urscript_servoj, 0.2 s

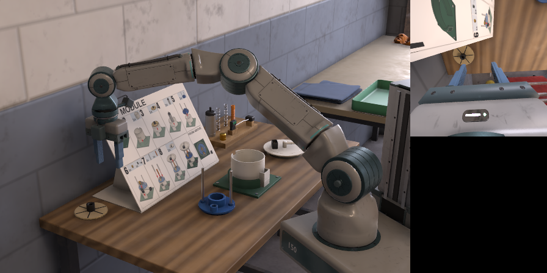R joints -109 -55 -125 62 -42 82 125, 499 -465 171, -1 1 -100, -50 87 1, 58. Torso joints 528. Base. Camera 949 901 808, -45 -81 -37, -88 48 -1
servoj([-1.8967, -0.9600, -2.1881, 1.0799, -0.7378, 1.4309, 2.1870])
rq_move(120)
set_torso([0.528])
set_base([0.000, 0.000, 0.0000])

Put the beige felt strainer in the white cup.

servoj([-2.0174, -1.1160, -2.1770, 0.7799, -0.8379, 1.5225, 2.1574])
set_base([0.000, 0.000, 0.0002])
